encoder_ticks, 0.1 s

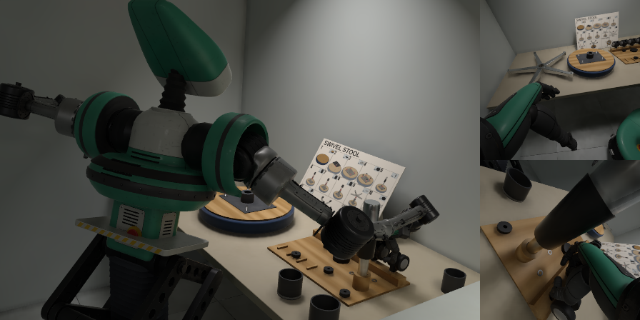R joints 24 58 1 71 95 -90 -104, 468 -481 69, 14 -1 -99, 8 100 1, 14, tips 17 27 107, 17 67 108, 6 43 74, -10 40 66, -21 39 60. L joints 79 110 -79 88 147 -68 -45, 371 524 229, -15 -46 -88, -96 29 0, 96, tips 15 12 123, 21 -106 124, 4 -106 125, -12 -107 122, -28 -104 102. Torso joints 142. Base. Camera -911 -765 761, 84 47 -29, 50 -86 5
2326,2713,2055,2859,3131,1019,861,14,17,27,107,17,67,108,6,43,74,-10,40,66,-21,39,60,2944,3305,1147,3047,3720,1270,1533,96,15,12,123,21,-106,124,4,-106,125,-12,-107,122,-28,-104,102,142,0,0,2048

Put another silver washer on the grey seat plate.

2317,2701,2049,2846,3120,1035,836,14,17,26,107,17,67,108,6,44,75,-9,40,66,-21,39,59,2944,3305,1147,3047,3719,1270,1533,96,15,12,123,21,-106,124,4,-106,125,-12,-107,122,-28,-104,102,142,0,0,2048
